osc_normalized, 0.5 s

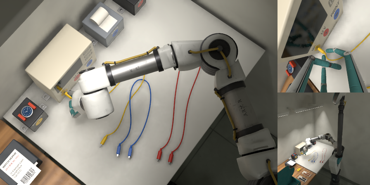R 699 -163 890, 50 -3 -87, -86 4 -50, 43, tips 0 54 154, 13 8 200, -13 8 200. Base. Camera 289 23 2263, 16 -23 -96, -82 -57 0

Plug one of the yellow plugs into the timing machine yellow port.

[0.000, 0.000, 0.000, 0.000, 0.000, 0.000, 0.77, 0.000, 0.000, 0.000, -0.069, -0.035, -0.005, 0.067, -0.037, -0.006, 0.000, 0.000, 0.000]
